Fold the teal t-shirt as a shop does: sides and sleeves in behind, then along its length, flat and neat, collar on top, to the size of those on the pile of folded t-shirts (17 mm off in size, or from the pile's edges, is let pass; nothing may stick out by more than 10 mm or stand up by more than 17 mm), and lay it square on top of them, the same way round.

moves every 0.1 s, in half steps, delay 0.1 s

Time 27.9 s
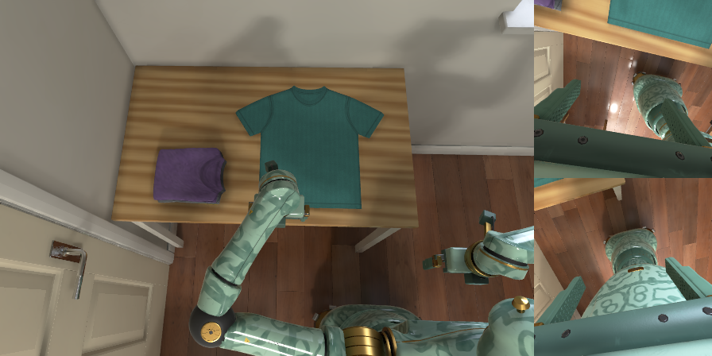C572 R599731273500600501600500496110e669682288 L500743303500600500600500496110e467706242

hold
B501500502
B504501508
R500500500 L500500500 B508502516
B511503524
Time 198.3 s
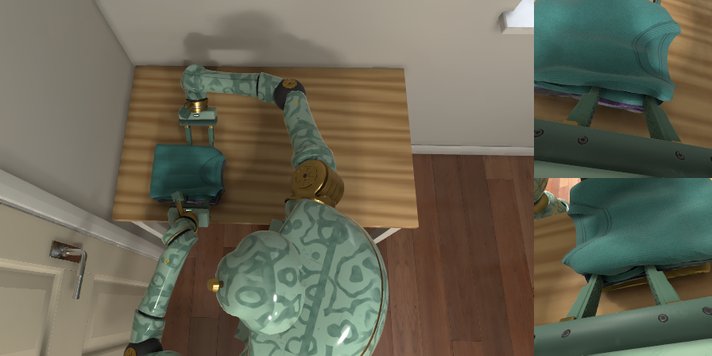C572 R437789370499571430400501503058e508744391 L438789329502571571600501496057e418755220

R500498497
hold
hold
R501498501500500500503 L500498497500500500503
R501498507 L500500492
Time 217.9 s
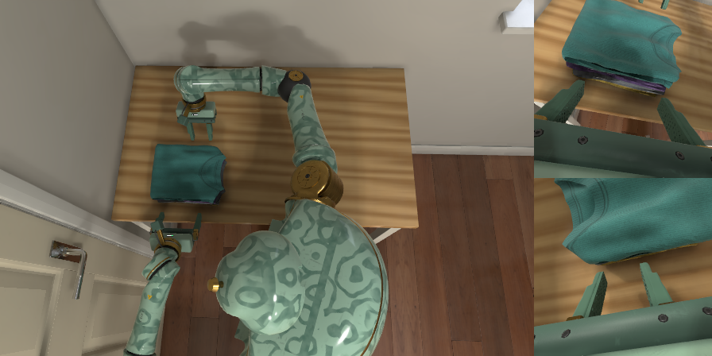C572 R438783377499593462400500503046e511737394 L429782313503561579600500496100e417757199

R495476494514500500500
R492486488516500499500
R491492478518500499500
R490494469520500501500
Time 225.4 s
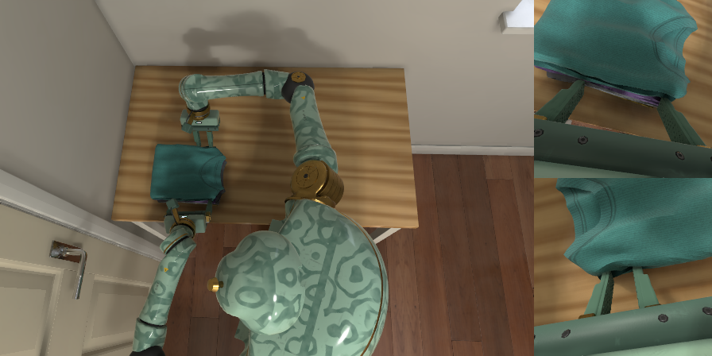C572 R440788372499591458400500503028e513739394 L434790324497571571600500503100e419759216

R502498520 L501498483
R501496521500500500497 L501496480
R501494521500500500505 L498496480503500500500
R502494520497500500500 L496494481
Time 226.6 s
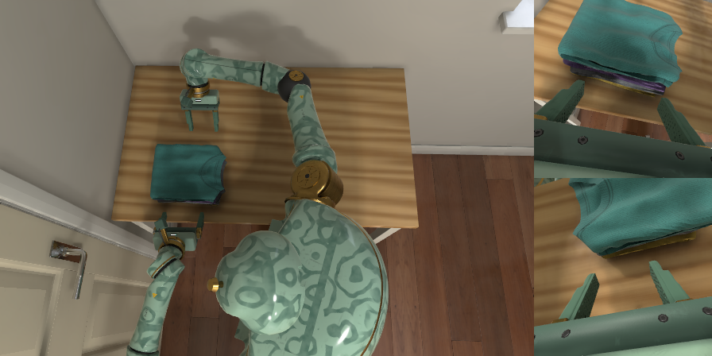C572 R440781384498585447400500503070e511737394 L430783313501562578600501499100e417758200

hold
hold
hold
R504488504501500501504 L502490496
R510478510503500503510 L506480492499500501503
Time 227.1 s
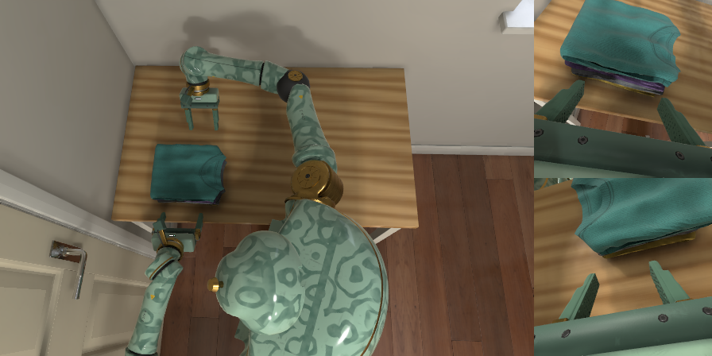C572 R440781384499584446400500503070e510737394 L430782313501562579600501498100e417757199

R514470515504500504500 L509472489494500503500
R516466518505500506507 L512466486493500504500
R519462520505500506500 L513462485493502504500
R521458522505500506508 L513458485493502504500
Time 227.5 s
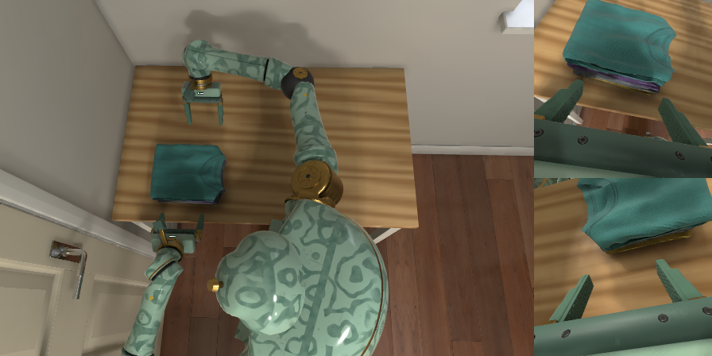C572 R442775387496586448400497503087e514734395 L431777311500564577600503498103e415753199

R519454523507500507500 L515456483491500503500
R520454525507502507506 L513456482490500504504
R522454523507502507500 L513456482491500505500
R521456522508500506506 L515458483493502504500
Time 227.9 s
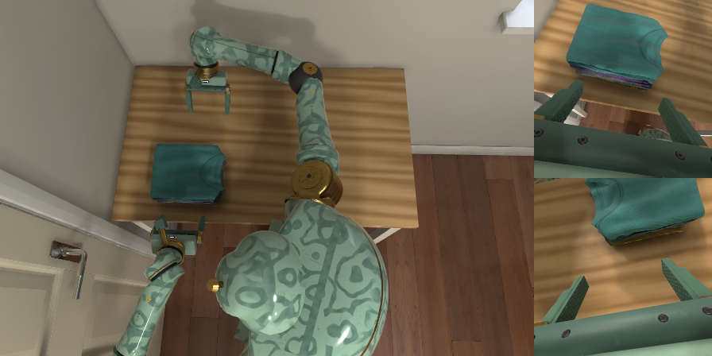C572 R447766392491588453400492503101e519730396 L434768307498569572600505497107e412744200

R516460520507500504500 L513462485493502504500
R514464517504500504503 L510466488493500504500
R514472515504500504500 L507472490494500503500
R511478512 L507480490496500501500
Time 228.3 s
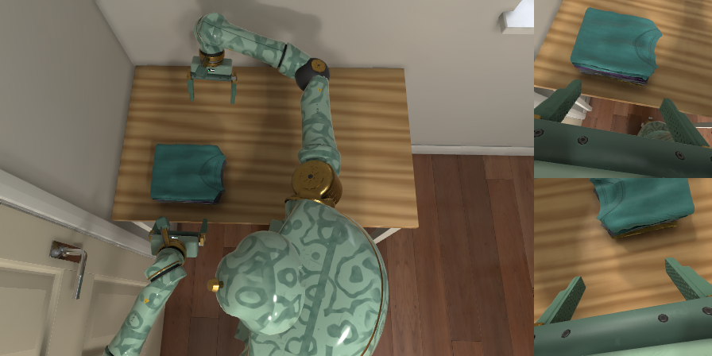C572 R450757397488589457401488503110e523726396 L436760304496573569600508497107e410735202

R505488506501500501500 L504488493
hold
hold
hold
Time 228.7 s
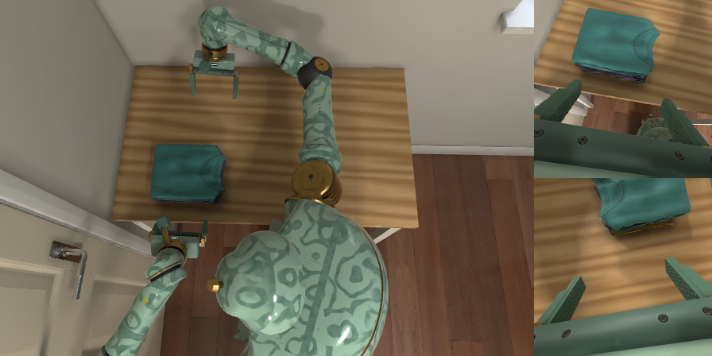C572 R452754398486590458401486503110e524725396 L437757302496574567600509496107e409731202

hold
hold
hold
hold
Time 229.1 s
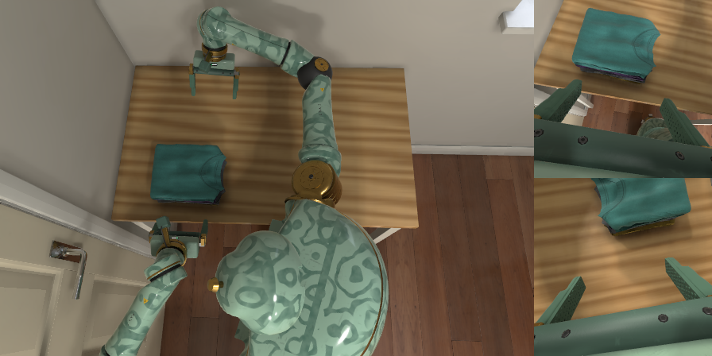C572 R452754398486590458401486503110e524725396 L437757303496574567600509496107e409731202

R501498499
hold
hold
hold
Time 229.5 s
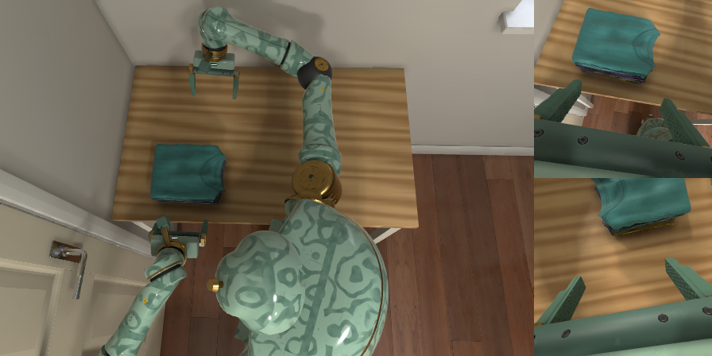C572 R452754398486590458401486503110e524725396 L437757303496574567600509496107e409731202

done
